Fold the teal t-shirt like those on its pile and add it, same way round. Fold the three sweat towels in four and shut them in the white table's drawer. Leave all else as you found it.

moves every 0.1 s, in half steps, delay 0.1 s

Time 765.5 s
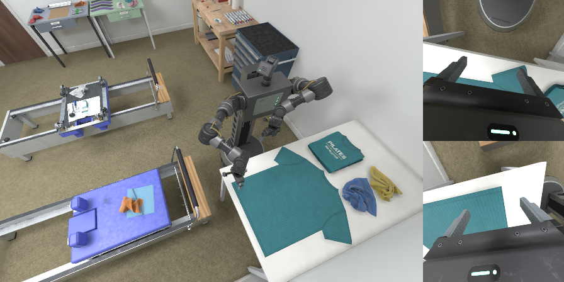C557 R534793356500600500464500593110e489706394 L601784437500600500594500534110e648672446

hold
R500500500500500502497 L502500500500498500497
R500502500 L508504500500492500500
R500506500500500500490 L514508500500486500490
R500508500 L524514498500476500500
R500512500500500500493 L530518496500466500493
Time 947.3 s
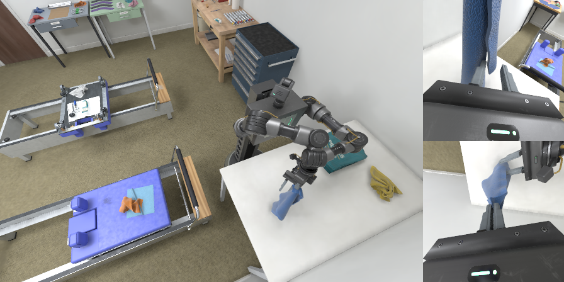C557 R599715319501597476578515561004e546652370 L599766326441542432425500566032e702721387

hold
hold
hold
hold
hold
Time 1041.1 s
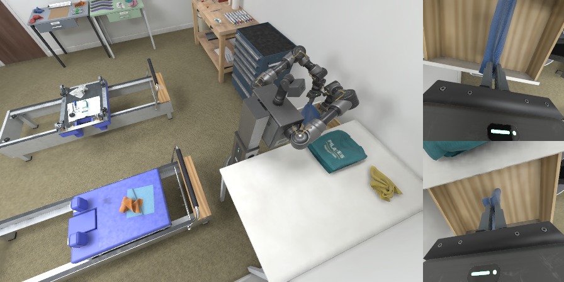C557 R725792495505599487407500464007e704698449 L712792531506598484407500465007e656696569

R452528480 L452528484
R450528480 L450526482
R450526480 L450524482e494506512
R450524480 L450524482e494504510
R450526480498500500500 L448526482e496508510
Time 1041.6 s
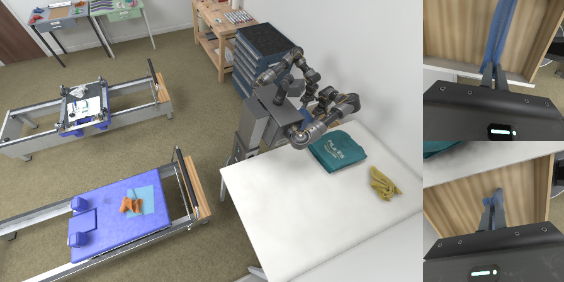C557 R713800491505599488407501464007e708702445 L700800527507598484407501465007e655699574

R452528482 L450528484e500514508
R454532482 L454530484
R456536482 L454536484
R458538482 L456538484
R462538484 L460538486
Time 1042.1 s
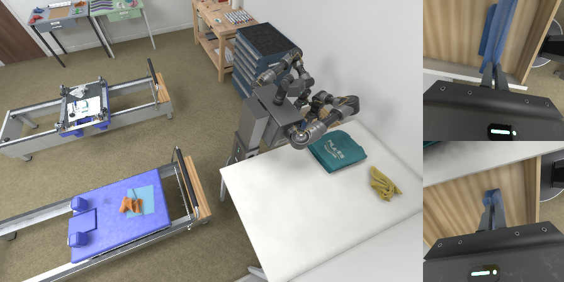C557 R701808486505599487407500464007e709706445 L688808522507598484407501464007e655703576

R468532488 L468532490
R478524492 L478524494e504528506
R488512494 L488512498
hold
R500500498 L500500500
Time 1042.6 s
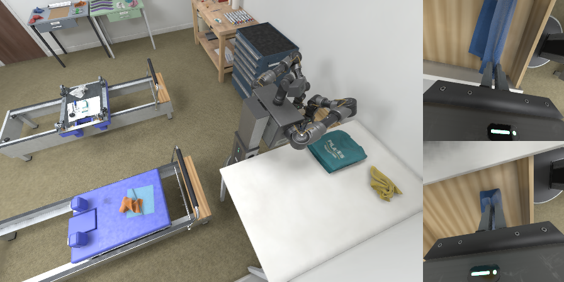C557 R694815484505599487407500464007e710712446 L680815519506598484407500465007e657710577

hold
hold
hold
hold
hold
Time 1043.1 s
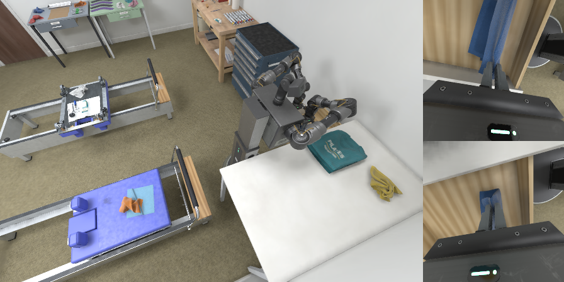C557 R694815483505599487407500464007e710712446 L680816519506598484407500464007e657711577

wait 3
R508490502 L506488502
R514478504 L514476506
R524464508 L524464508
R530458510 L530458510
R534456512 L534456512
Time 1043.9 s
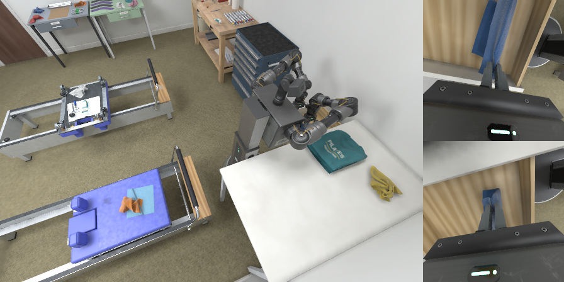C557 R697810485505599487407500465007e710709445 L684810520506598484407500464007e656708577

R536458512e492466494 L536458514
R538460514e490468498 L538460514
R540462514e492474498 L540462514
R542464516e492478500 L542462516
R544466516e490480504 L544466516
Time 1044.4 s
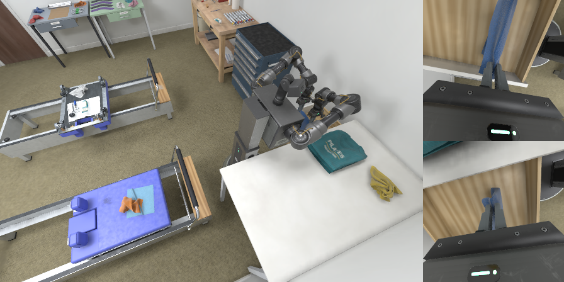C557 R707800488505599487407500465007e708701444 L693800524506598484407500465007e654700576

R546468516 L546468516
R546470516 L546470518
R546474516 L546474518
R550478518 L550480520
R552488518 L550488520
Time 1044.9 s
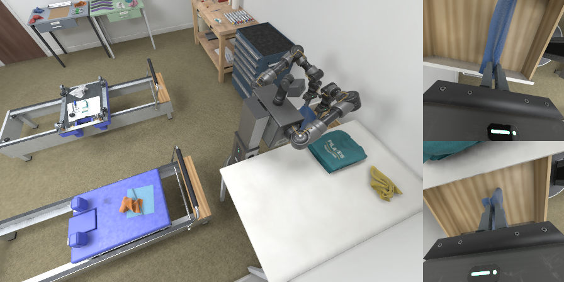C557 R719792493505599487407500464007e706698446 L705792529506598484406500465007e654697573

R554496520 L554494520
R552502520 L554500520
R554502518 L554502520
R554502518 L552502520
R550506518 L548504518
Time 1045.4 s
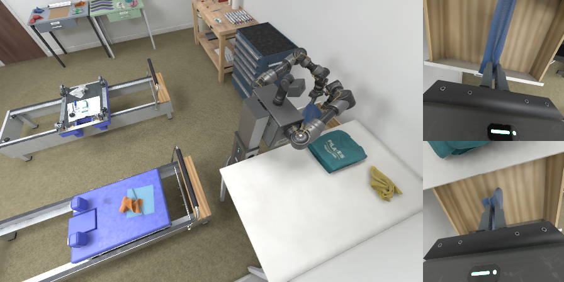C557 R733791498505599487407500465007e702702453 L719791534506598484406500465007e659699567

R530518512 L530518510
R506534502 L508534502
R488544494 L486542496
R476546490 L474544492
R466542486 L466542488e496514516
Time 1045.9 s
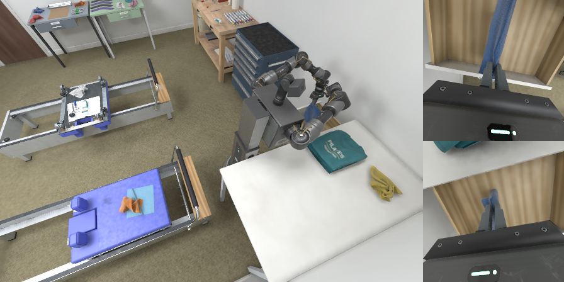C557 R736799500505599487407500464007e701709458 L723799535506599484406500465007e663704564

R460538484 L460538486
R458534484 L456534484
R454530482 L454530482
R450524482 L452524482
R450518480 L450518482
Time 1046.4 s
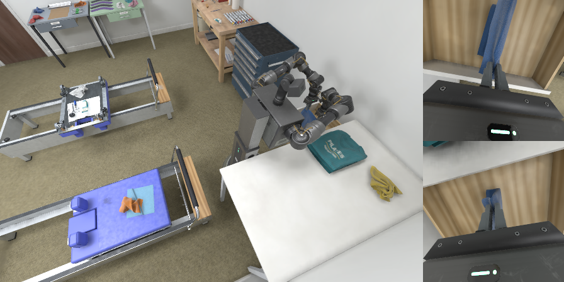C557 R726808496505599487407500465007e707712452 L712808531507598484407500464007e661707569

R448516480 L448516482
R448512480 L448512482
R446510480 L446510482
R448508480 L446508482
R446506480e504496492 L444506480
